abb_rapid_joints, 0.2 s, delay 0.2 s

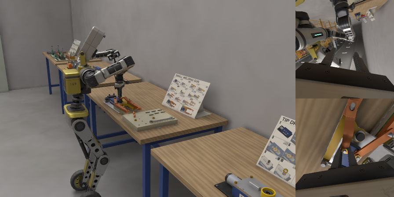R joints 112 1 -116 103 -72 62 133, 338 47 938, 0 0 -100, -64 -76 0, 18. L joints 125 77 -114 100 4 80 74, 354 216 1244, -20 -98 -6, 88 -21 43, 56. Torso joints 418. Base. Camera -375 -2223 1664, 38 88 -30, 92 -39 0
T_ROB_R: MoveAbsJ [112.0,1.4,-115.5,103.3,-72.0,62.1,132.5], vmax, fine, tool0;
T_ROB_R: g_MoveTo 18.4;
T_ROB_L: MoveAbsJ [124.6,77.0,-114.1,100.0,3.8,80.1,73.7], vmax, fine, tool0;
T_ROB_L: g_MoveTo 55.9;
Set_torso [418.0];
Set_base [0.0,0.0,0.0];

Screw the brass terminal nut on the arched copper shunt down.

T_ROB_R: MoveAbsJ [112.1,1.6,-115.6,103.5,-72.0,61.9,133.6], vmax, fine, tool0;
T_ROB_R: g_MoveTo 28.4;
